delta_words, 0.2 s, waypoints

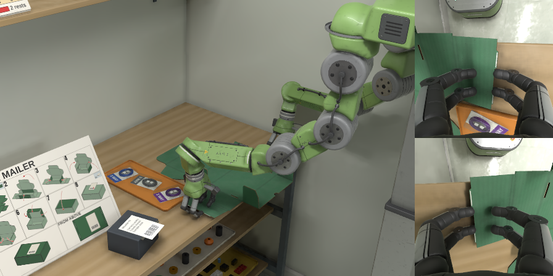R 311 1085 1904, -15 97 -19, -61 -24 -76, 26, tips 19 -22 131, 18 20 130, -18 19 130, -18 -22 131. L 7 1085 1522, 15 97 18, -61 23 -76, 25, tips 18 22 132, 18 -19 130, -18 -20 131, -18 22 131. Base. Camera 1091, 1 47 88, 100 -3 0

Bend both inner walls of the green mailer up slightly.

R left 2 up 7 near 4 tipaway 5 tipright 5 close 2t500503499i500500500m500501500r500502500 L right 3 up 7 away 4 tipnear 6 tipleft 4 close 3t500498499i500500500m500500500r500497500 B500500500
